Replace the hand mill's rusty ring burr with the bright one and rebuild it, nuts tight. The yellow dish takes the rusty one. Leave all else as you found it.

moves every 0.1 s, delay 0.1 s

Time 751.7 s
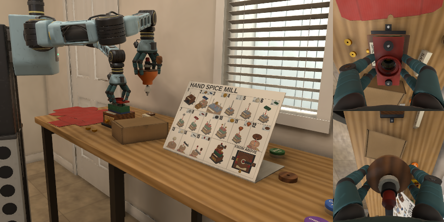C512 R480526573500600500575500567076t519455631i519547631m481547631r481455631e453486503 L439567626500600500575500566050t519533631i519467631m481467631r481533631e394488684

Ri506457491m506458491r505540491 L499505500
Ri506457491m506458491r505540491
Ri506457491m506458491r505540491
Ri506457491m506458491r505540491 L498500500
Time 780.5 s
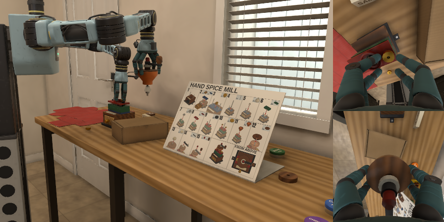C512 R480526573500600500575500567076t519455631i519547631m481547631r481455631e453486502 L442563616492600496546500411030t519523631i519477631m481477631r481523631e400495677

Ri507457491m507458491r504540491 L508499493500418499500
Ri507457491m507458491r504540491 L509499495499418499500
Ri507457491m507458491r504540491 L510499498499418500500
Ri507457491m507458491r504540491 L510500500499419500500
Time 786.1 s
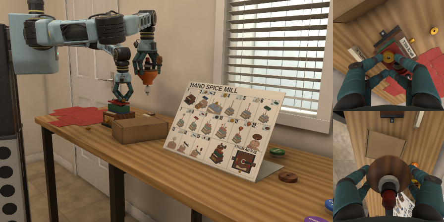C512 R480526573500600500575500567076t519455631i519547631m481547631r481455631e453485502 L446563622500600509400500499019t519517631i519482631m481495627r481507627e401491677

Ri507457491m507458491r504540491 Li502520492
Ri507457491m507458491r504540491 Li502520492
Ri507457491m507457491r504540491 Li502520492
Ri507457491m507457491r504540491 Lt499492497i501513495m500505498r500495498
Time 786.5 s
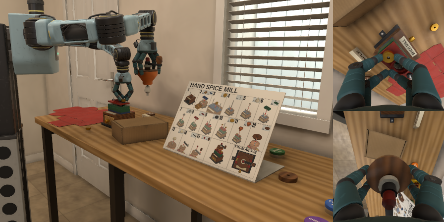C512 R480526573500600500575500567076t519455631i519547631m481547631r481455631e453485502 L446563622500600509400500501019t519517631i519482631m481495627r481507627e401491677

Ri507457491m507458491r504540491 Lt500498499i500503499m500501499r500499499
Ri507457491m507458491r504540491 Lt500502500i500498500m500498500r500502500
Ri507457491m507458491r504540491 Lt500503500i500496500m500496500r500504500
Ri507457491m507457491r504540491 Lt500506500i500494500m500491501r500509501
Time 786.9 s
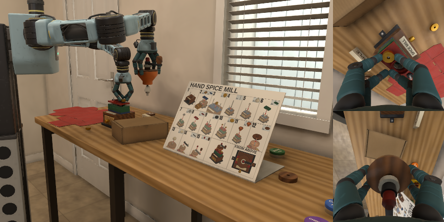C512 R480526573500600500575500567076t519455631i519547631m481547631r481455631e453485502 L446563622500600509400500501023t520519631i519480631m481493627r481508627e401491677

Ri507457491m507457491r504540491 Lt499508500i500493500m500487503r500512503
Ri507457491m507458491r504540491 Lt499505500i500496500m500487503r500512503
Ri507457491m507458491r504540491 Lt499502500m500489503r500510503
Ri507457491m507458491r504540491 Lm500493502
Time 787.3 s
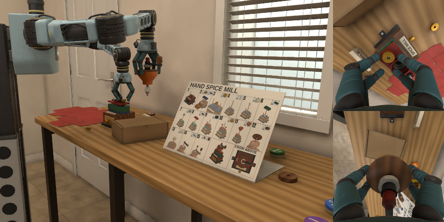C512 R480526573500600500575500567076t519455631i519547631m481547631r481455631e453485502 L446564622500600509400500501035t519526631i519475631m481480630r481520630e401491677

Ri507457491m507457491r504540491 Lr500504501
Ri507457491m507457491r504540491 L499497500m500497501
Ri507457491m507457491r504540491 L499491500r500502500
Ri507457491m507458491r504540491 L497485499500498499500
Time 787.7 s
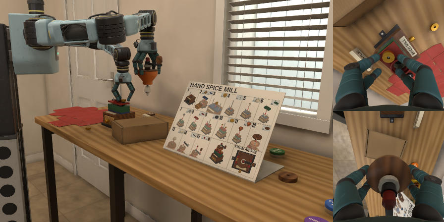C512 R480526573500600500575500567076t519455631i519547631m481547631r481455631e453485502 L446563622500600509400500501035t518526631i519475631m481476631r481524631e401491677

Ri507457491m507458491r504540491 L492479497499493499500
Ri507457491m507457491r504540491 L484478493499483499500
Ri507457491m507457491r504540491 L472484488498467498500
Ri507457491m507457491r504540491 L462492483497454498500e494498507
